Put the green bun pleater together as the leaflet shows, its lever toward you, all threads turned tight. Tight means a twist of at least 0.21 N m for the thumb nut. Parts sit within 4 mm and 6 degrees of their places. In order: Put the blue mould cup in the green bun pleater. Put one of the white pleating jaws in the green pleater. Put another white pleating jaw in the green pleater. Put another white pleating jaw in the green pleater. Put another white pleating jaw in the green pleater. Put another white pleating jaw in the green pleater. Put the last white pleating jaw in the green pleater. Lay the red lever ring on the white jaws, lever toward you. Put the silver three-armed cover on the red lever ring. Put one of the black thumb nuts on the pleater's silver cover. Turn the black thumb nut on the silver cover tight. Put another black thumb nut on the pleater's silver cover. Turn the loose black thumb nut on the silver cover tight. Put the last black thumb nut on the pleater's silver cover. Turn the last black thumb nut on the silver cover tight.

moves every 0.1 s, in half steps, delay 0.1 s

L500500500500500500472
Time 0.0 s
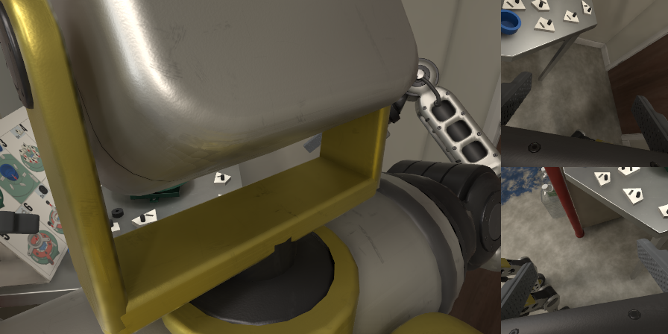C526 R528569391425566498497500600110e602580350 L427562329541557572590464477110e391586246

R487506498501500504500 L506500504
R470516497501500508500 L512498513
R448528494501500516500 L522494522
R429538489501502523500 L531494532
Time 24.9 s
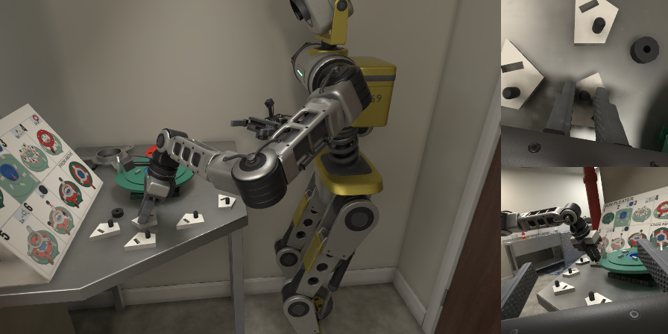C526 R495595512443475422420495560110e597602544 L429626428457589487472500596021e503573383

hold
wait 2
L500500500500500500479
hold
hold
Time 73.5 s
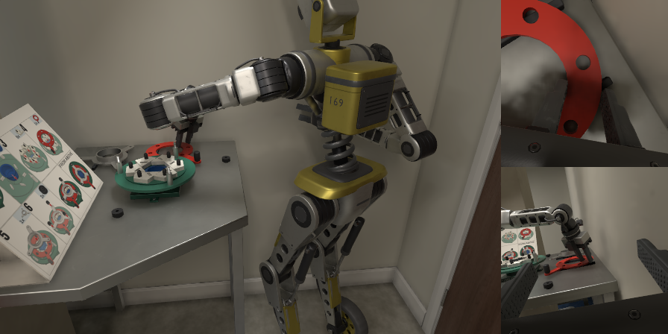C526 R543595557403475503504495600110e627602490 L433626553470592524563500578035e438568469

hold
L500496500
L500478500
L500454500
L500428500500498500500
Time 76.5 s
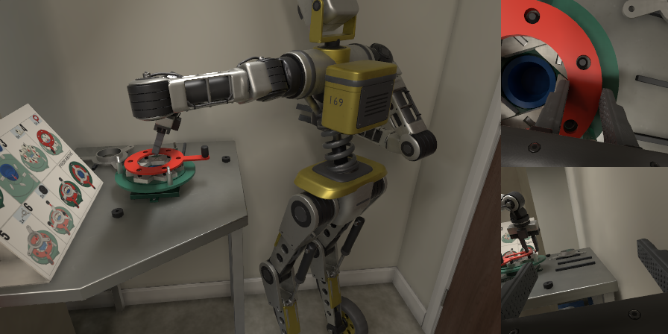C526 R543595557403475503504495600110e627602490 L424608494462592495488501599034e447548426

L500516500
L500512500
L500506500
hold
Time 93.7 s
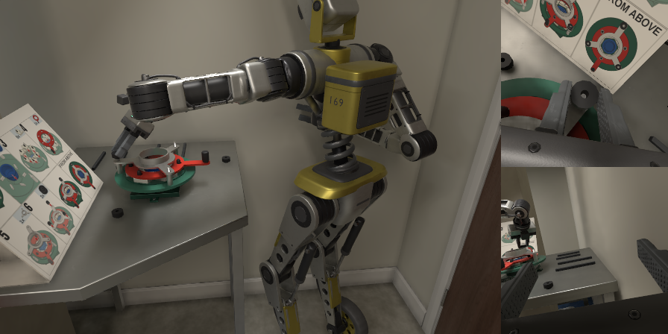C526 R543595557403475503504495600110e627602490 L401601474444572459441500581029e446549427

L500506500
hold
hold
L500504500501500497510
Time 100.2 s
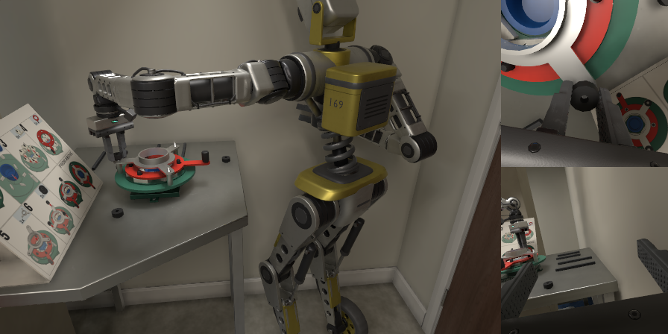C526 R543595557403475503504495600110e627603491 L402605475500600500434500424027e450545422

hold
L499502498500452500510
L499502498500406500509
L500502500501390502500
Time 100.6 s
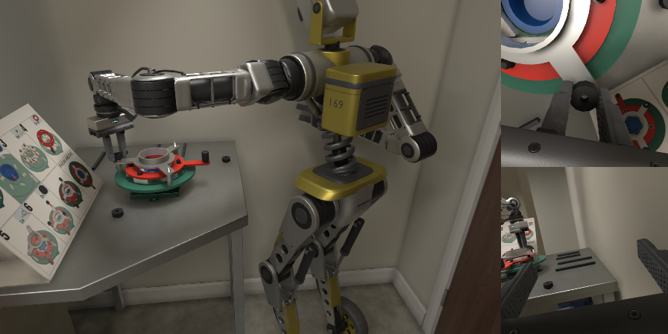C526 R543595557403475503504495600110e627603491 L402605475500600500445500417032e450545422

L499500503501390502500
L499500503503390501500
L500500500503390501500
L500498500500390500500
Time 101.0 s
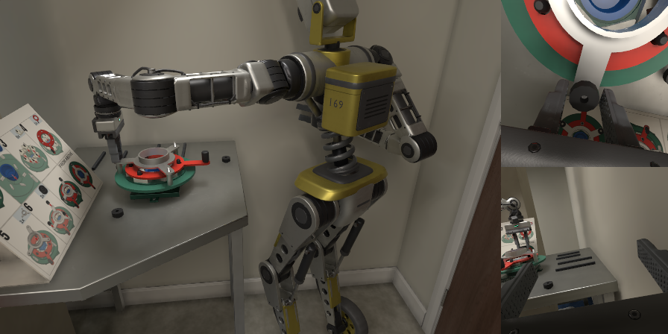C526 R543595557403475503504495600110e627603491 L401605475499600500525500403036e450545422

L500500500500390500500
L500500500502390499500
L500500500503390501500
L500500500501390502500
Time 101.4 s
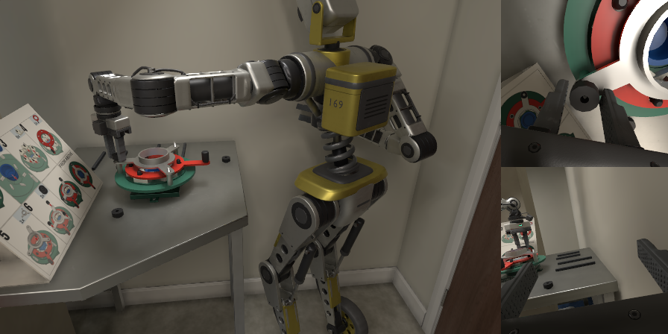C526 R543595557403475503504495600110e627603491 L401605475500600500588500453036e450544422

L500500500500390500500
L500500500500390500500
L500500500502390499500
L500500500502390499500
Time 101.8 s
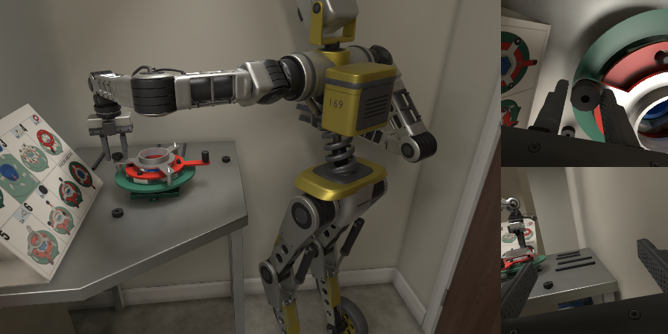C526 R543595557403475503504495600110e627603491 L401605475499600500594501534036e450544422

L500500500500390500500
L501500502500390500500
L501500502500390500500
L500500500500390500500
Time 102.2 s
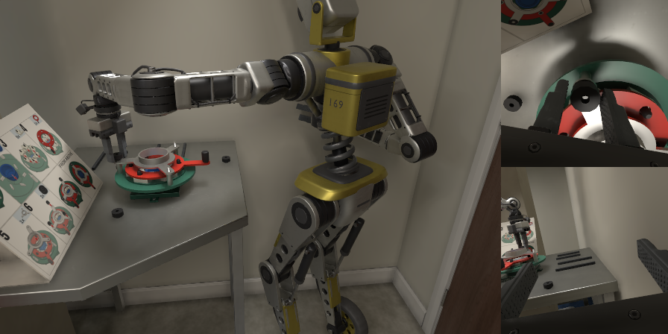C526 R543595557403475503504495600110e627603491 L401605475500600500538500593036e450544422

L500500500500390500500e499506496
L500500500501390502500
L500500500501390502500
L499502498500388500500
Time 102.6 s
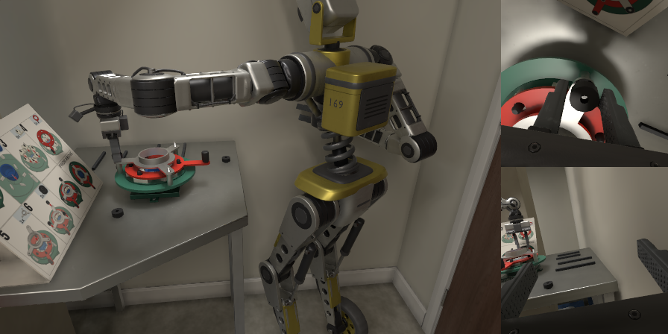C526 R543595557403475503504495600110e627603491 L402605475499600500448500585036e450544421

L500500500502390499500
L500500500502390499500
L500500500500390500500
L500500500500390500500
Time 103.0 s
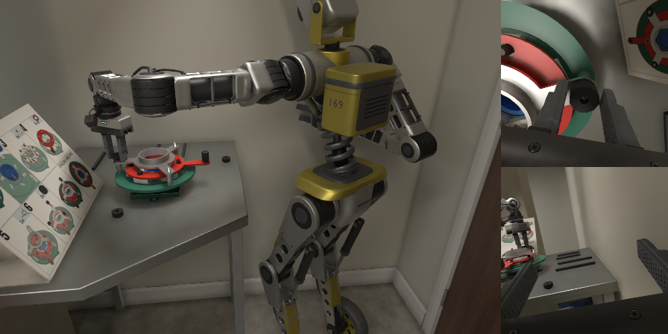C526 R543595557403475503504495600110e627603491 L402605475499600500404499528036e450544421

L500500500500398500500
L500500500500436500500
L500500500500476500500
hold
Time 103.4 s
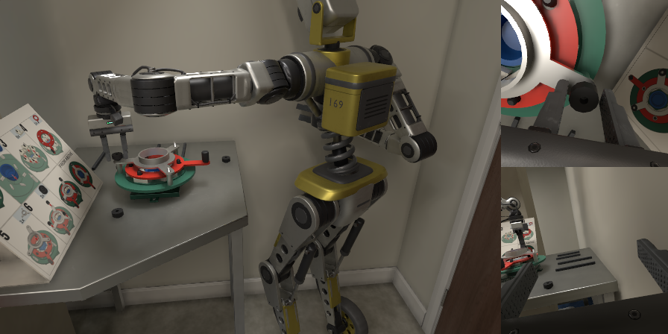C526 R543595557403475503504495600110e627603491 L402605475500600499408499461036e450544422

hold
L500500500500548500464
L500500500500594500500
L500500500500610500500
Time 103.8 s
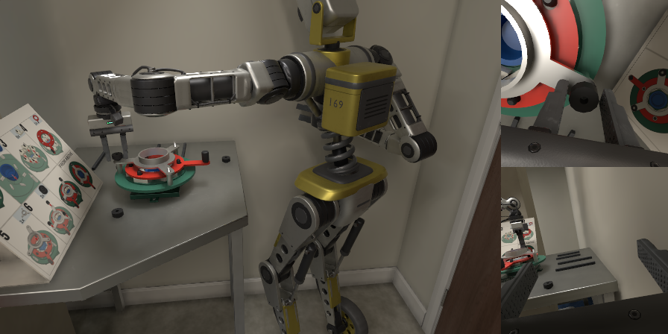C526 R543595557403475503504495600110e627603491 L402605475500600500404500472028e450544422

L500500500500610500500
L500500500500610500500
L500500500498610501500
L500500500498610501500
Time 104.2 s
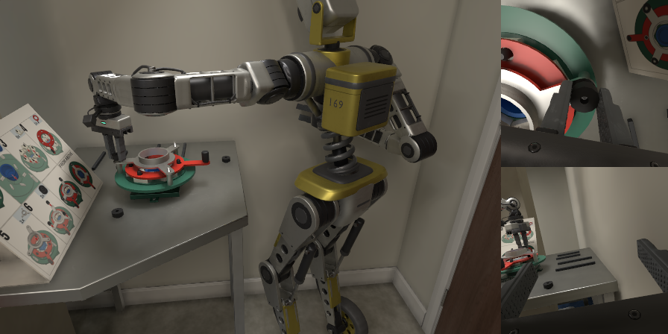C526 R543595557403475503504495600110e627603491 L401605475499600500415499552028e450544421

L500500500498610501500
L500500500500610500500e497508499
L500500500499610498500
L500500500497612499500
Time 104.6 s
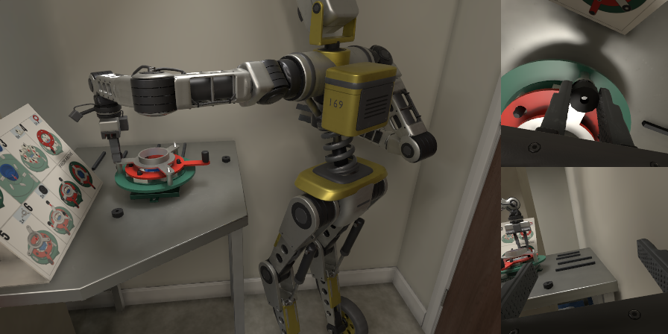C526 R543595557403475503504495600110e627603491 L401605475499600500481500598028e450544421

L500500500498612501500
L499500498498610501500
L499500498498610501500
L499500498498610501500
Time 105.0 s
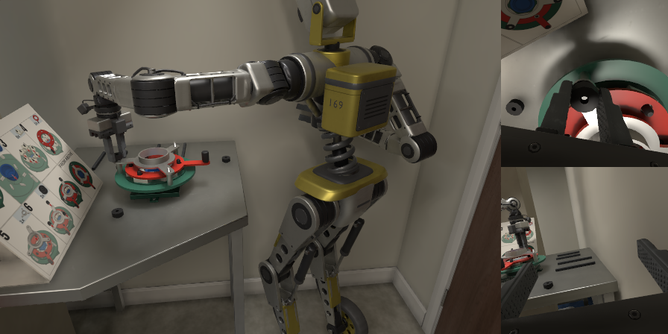C526 R543595557403475503504495600110e627603491 L401605475500600500561500580028e450545422

L499500498498610501500
L499500498498610501500
L499500498498610501500
L499500498498610501500
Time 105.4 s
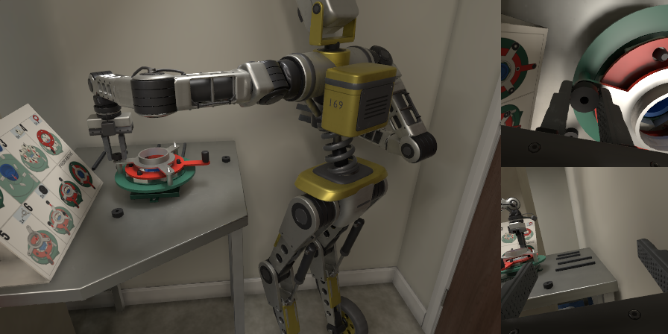C526 R543595557403475503504495600110e627603491 L402605475500600500600500509028e450544422

L499500498498610501500
L499500498498610501500
L499500498498610501500
L499500498500610500500
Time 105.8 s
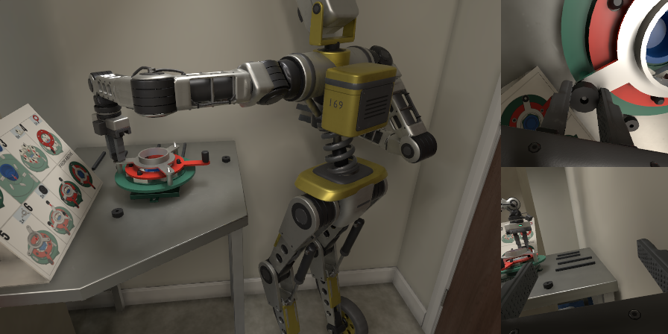C526 R543595557403475503504495600110e627603491 L402605475500600500573500432028e450544422

L499500498500612500500
L499500498498612501500
L497500499498610501500
L497500499500610500500
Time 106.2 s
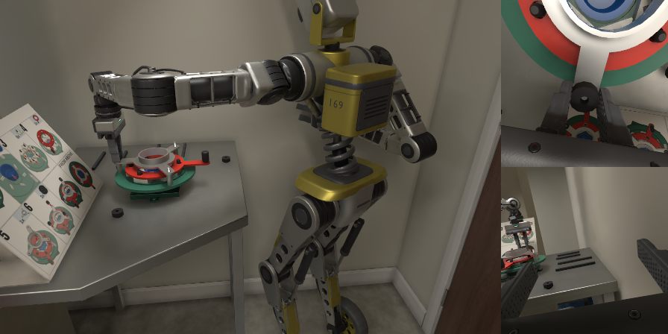C526 R543595557403475503504495600110e627603491 L402605475500600500498500400028e450544422

L499500498500602500500
L499500498498564501500
hold
hold
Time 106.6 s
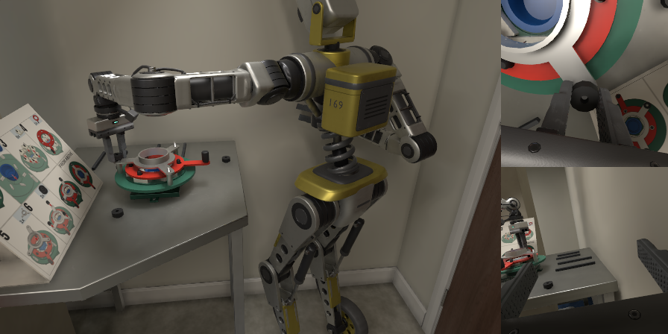C526 R543595557403475503504495600110e627603491 L401605475500600500434500424027e450544422

hold
L499500498500454500510
L499500498500408500509
L500500500500390500500
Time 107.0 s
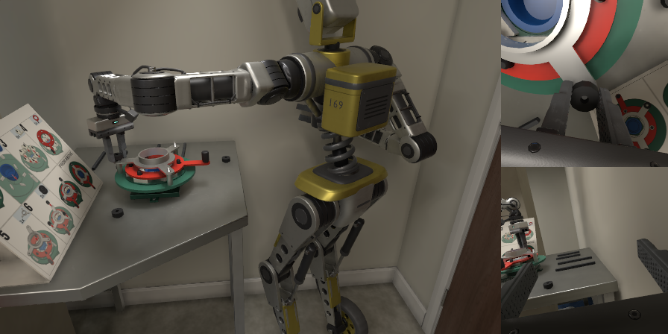C526 R543595557403475503504495600110e627603491 L401605475499600500445500417032e450544422

L501500502500388500500
L503500501500390500500
L502500499500390500500
L500500500500390500500
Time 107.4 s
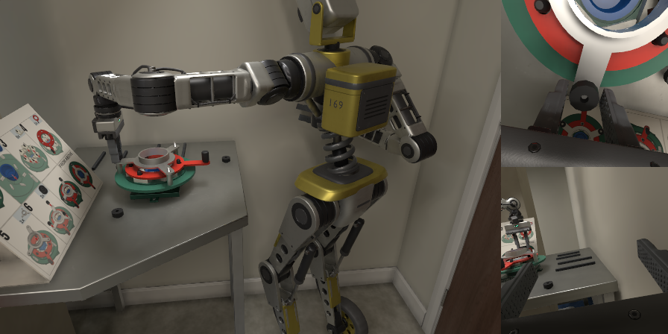C526 R543595557403475503504495600110e627603491 L401605475499600500525500403036e450544422

L498500501502390499500
L500500500503390501500
L500500500501390502500
L500500500500390500500
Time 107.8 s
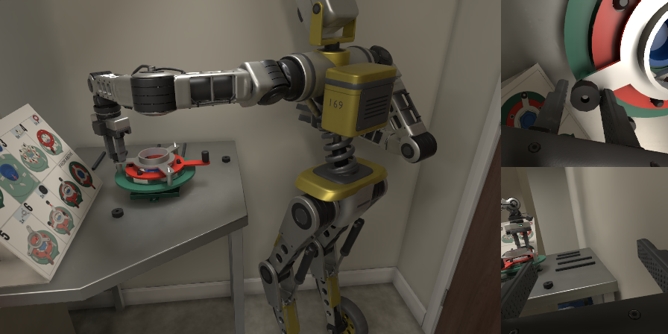C526 R543595557403475503504495600110e627603491 L401605475499600500588501453036e450543422

L500500500502390499500
L500500500502390499500
L500500500500390500500
L500500500500390500500
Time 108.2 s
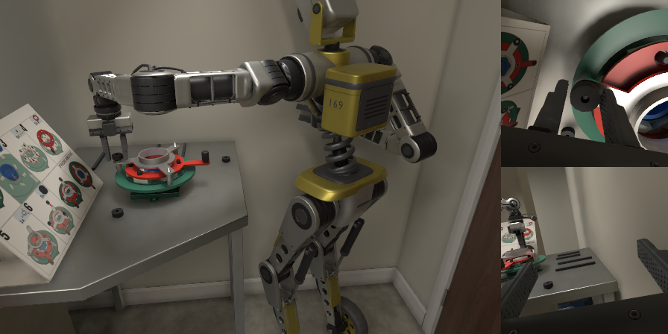C526 R543595557403475503504495600110e627603491 L401605475500600500590500544036e450543422

L500500500500390500500
L500500500500390500500
L500500500500390500500
L500500500501390502500
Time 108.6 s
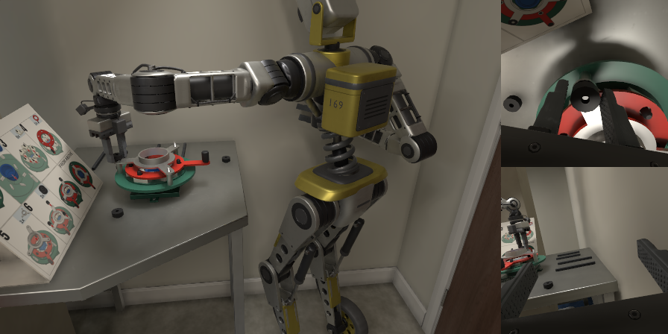C526 R543595557403475503504495600110e627603491 L401605475500600500538500593036e450543422

L500500500501390502500e501506496
L500500500500390500500
L501500502502390499500
L500500500500390500500
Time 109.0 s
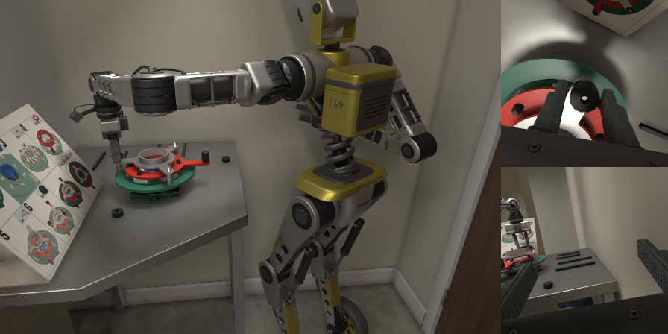C526 R543595557403475503504495600110e627603491 L401605475499600500457500590036e450544422

L500500500500390500500
L500502500500388500500
L500500500500388500500
L500498500501390502500
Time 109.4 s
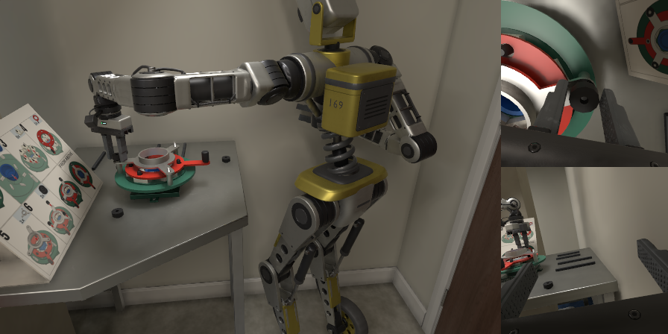C526 R543595557403475503504495600110e627603491 L401605475500600499402500518036e450544422

L500500500503398501500
L500500500502436499500
hold
hold
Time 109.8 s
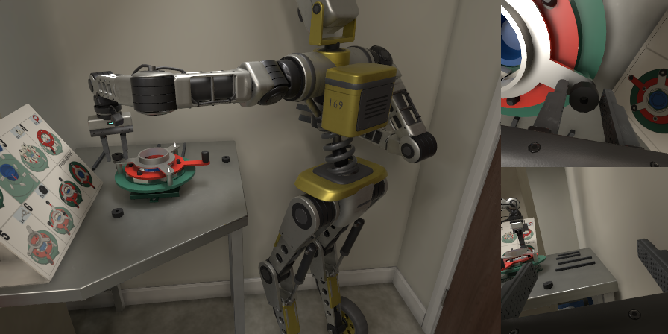C526 R543595557403475503504495600110e627603491 L401605475499600500408499461036e450543422

hold
L500500500500546500464
L500500500498592501500
L499500498498608501500
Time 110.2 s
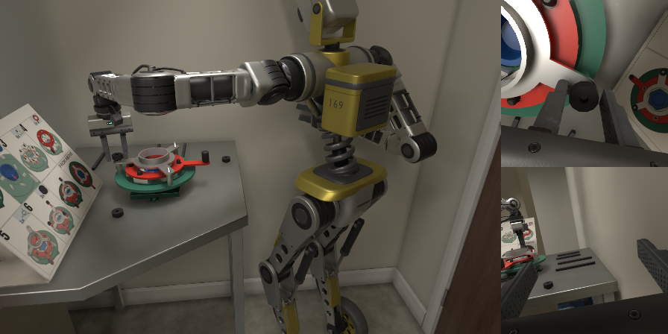C526 R543595557403475503504495600110e627603491 L402605475500600500404500472028e450543422

L499500498500610500500
L499500498500610500500
L499500498498610501500
L499500498498610501500
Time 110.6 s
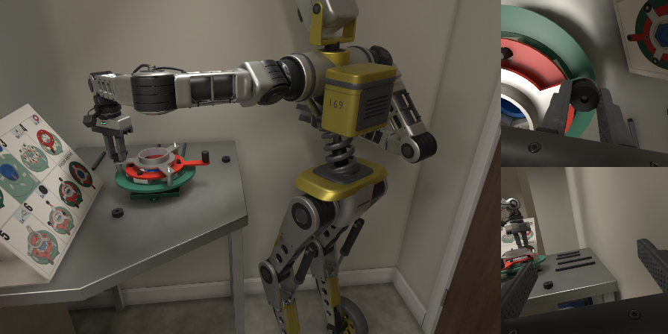C526 R543595557403475503504495600110e627603491 L402605475500600500415500552028e450543422

L499500498498610501500
L499500498498610501500
L499500498498612501500
L499500498498612501500
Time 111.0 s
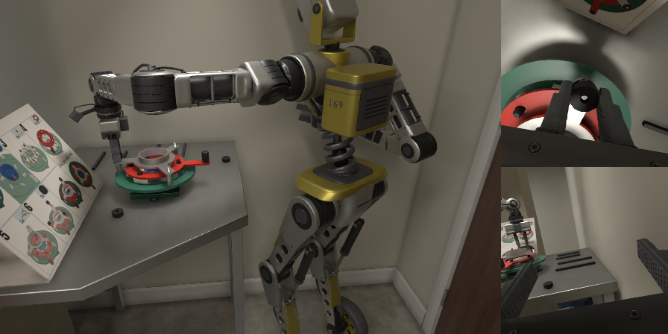C526 R543595557403475503504495600110e627603491 L402605475499600500491500600028e450543422

L499500498497610499500
L499500498497610499500
L499500498498610501500
L499500498498610501500
